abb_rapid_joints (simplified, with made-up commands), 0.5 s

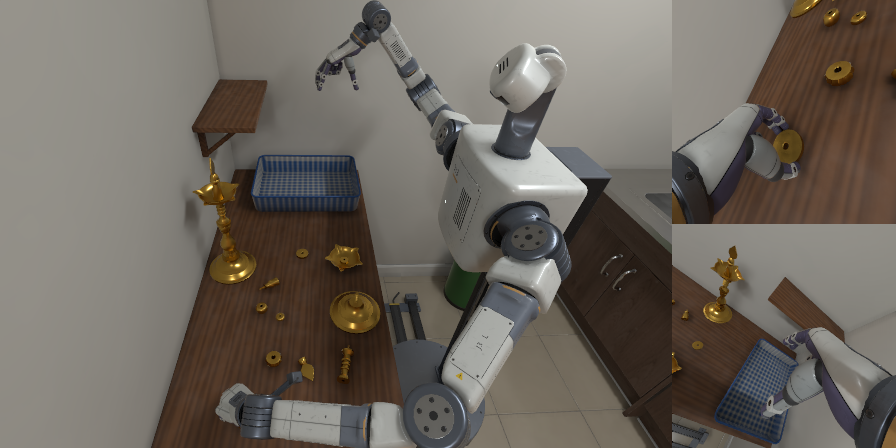R joints 15 89 35 106 92 -102 16, 392 -486 1321, 0 0 -100, 100 0 0, 96, tips 15 -12 123, 24 105 124, 6 106 125, -10 40 66, -21 39 60. L joints 55 44 -73 60 99 -40 -46, 639 298 815, 0 0 -100, -70 71 0, 57, tips 15 -13 125, 23 -85 126, 6 -84 125, -10 -40 63, -21 -39 57. Torso joints 768. Base. Camera 482 669 1721, -7 -76 -64, -100 6 4
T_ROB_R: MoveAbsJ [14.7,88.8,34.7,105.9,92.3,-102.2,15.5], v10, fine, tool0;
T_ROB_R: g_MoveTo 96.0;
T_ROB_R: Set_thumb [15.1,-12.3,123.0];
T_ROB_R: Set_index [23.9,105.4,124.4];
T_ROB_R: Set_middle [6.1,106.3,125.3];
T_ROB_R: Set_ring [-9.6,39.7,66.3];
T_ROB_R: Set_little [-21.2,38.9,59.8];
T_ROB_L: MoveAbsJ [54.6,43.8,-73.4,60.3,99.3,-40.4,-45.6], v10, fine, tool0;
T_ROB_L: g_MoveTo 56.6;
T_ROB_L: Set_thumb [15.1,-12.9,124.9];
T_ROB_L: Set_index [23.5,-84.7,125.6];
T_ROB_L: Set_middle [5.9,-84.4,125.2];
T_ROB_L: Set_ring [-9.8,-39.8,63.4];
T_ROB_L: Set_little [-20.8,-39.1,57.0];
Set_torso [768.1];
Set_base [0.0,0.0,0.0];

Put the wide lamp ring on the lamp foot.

T_ROB_R: MoveAbsJ [14.6,88.8,34.7,105.8,92.3,-102.1,15.5], v10, fine, tool0;
T_ROB_R: Set_thumb [14.9,-12.0,123.1];
T_ROB_R: Set_index [23.6,105.5,124.3];
T_ROB_R: Set_ring [-9.6,39.9,66.4];
T_ROB_R: Set_little [-21.0,38.9,59.7];
T_ROB_L: MoveAbsJ [54.6,43.6,-73.3,60.1,99.4,-40.3,-45.8], v10, fine, tool0;
T_ROB_L: g_MoveTo 75.1;
T_ROB_L: Set_thumb [15.1,-2.3,124.3];
T_ROB_L: Set_index [23.5,-91.0,125.6];
T_ROB_L: Set_middle [5.9,-90.4,125.1];
T_ROB_L: Set_ring [-9.7,-39.8,66.4];
T_ROB_L: Set_little [-20.8,-38.6,59.9];
Set_base [0.0,0.2,0.0];
